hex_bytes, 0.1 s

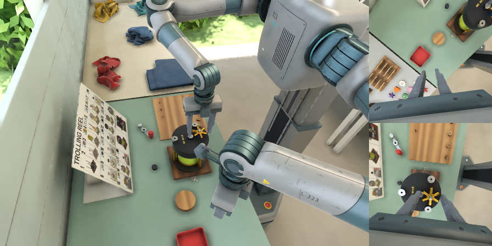R 81 682 574, 0 100 0, 98 0 19, 69. L 121 609 242, 0 100 0, 44 0 90, 31. Base. Camera 874, 2 74 67, 100 -3 0

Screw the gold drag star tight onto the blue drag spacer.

7FA7FD7FE7FD803AA497E800800800800800800C26800800800
